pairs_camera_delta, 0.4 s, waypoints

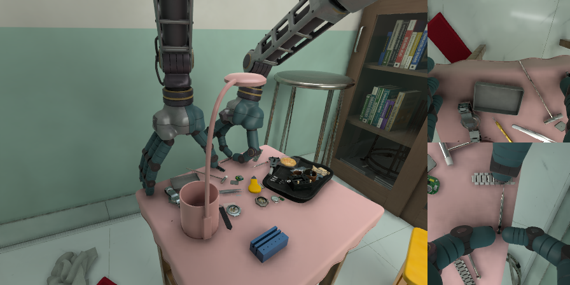R 70 59 839, -21 91 35, -68 -39 61, 9, tips 0 -20 208, 37 164 207, 0 17 210, -37 164 206. L -105 93 722, -3 88 47, 87 -21 45, 202, tips 0 121 231, 37 -117 235, 0 -117 234, -37 -117 234. Camera 444, 1 -89 -46

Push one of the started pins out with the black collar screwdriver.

R: position x=+0 y=+0 z=+1 rotation rx=-0.1 ry=+0.0 rz=+0.0 grip=-9 thumb thumb_x=+0 thumb_y=+7 thumb_z=+0 index index_x=+0 index_y=+0 index_z=+0 middle middle_x=+0 middle_y=-8 middle_z=+0 ring ring_x=+0 ring_y=+0 ring_z=+0 | L: position x=-3 y=+19 z=+1 rotation rx=-4.1 ry=-3.5 rz=+4.6 grip=-8 thumb thumb_x=+0 thumb_y=-5 thumb_z=+3 index index_x=+0 index_y=+0 index_z=+0 middle middle_x=+0 middle_y=+0 middle_z=+0 ring ring_x=+0 ring_y=+1 ring_z=+0
